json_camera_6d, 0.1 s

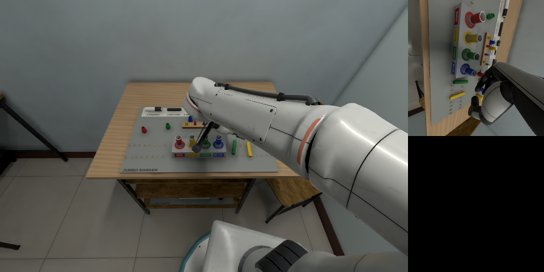R 128 -7 654, 76 38 53, -44 -30 85, 5, tips 25 48 154, 25 86 156, 9 61 105, -14 57 94, -30 56 85. Camera 1435, 0 -63 -77
{"arm": {"position": [0.128, -0.007, 0.654], "rotation": [-0.481, 0.874, 0.064, -0.438, -0.303, 0.846], "gripper": 0.005, "thumb": [0.025, 0.048, 0.154], "index": [0.025, 0.086, 0.156], "middle": [0.009, 0.061, 0.105], "ring": [-0.014, 0.057, 0.094], "little": [-0.030, 0.056, 0.085]}}

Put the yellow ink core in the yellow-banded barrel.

{"arm": {"position": [0.139, -0.003, 0.660], "rotation": [-0.497, 0.863, -0.088, -0.549, -0.234, 0.802], "gripper": 0.004, "thumb": [0.025, 0.049, 0.154], "index": [0.026, 0.085, 0.156], "middle": [0.008, 0.062, 0.106], "ring": [-0.014, 0.057, 0.094], "little": [-0.031, 0.056, 0.084]}}
